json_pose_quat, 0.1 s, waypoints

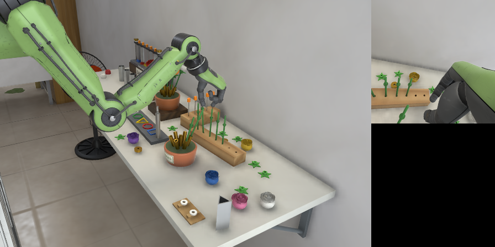R 577 -170 1078, -2 20 -98, 93 -36 -10, 8, tips 15 31 124, 15 63 126, 7 44 74, -10 40 66. Base. Camera 18 -977 1492, 45 77 -45, 87 -50 2
{"arm": {"position": [0.577, -0.170, 1.078], "rotation": [0.092, -0.822, -0.559, -0.048], "gripper": 0.008, "thumb": [0.015, 0.031, 0.124], "index": [0.015, 0.063, 0.126], "middle": [0.007, 0.044, 0.074], "ring": [-0.010, 0.040, 0.066]}, "base": [0.000, 0.000, 0.000]}

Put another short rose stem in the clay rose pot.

{"arm": {"position": [0.629, -0.153, 1.071], "rotation": [0.049, -0.764, -0.642, -0.033], "thumb": [0.015, 0.030, 0.125], "middle": [0.006, 0.044, 0.074]}}
